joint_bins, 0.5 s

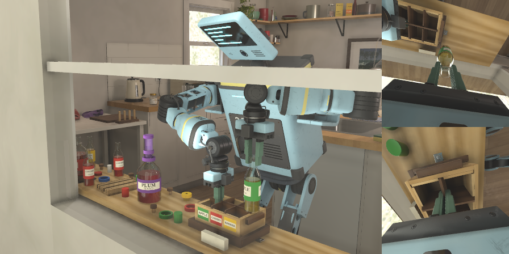R joints 106 -1 -108 86 86 -71 -1, 414 76 84, -1 1 -100, -100 1 1, 4. L joints 120 52 -89 105 -84 95 -127, 484 269 289, 0 0 -100, 1 100 0, 25. Torso joints 443. Base. Camera 1442 955 599, -70 -69 -18, -71 71 0

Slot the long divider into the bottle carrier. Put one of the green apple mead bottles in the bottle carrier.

128 128 128 128 128 128 128 101 128 128 128 128 128 128 128 27 128 128 128 128
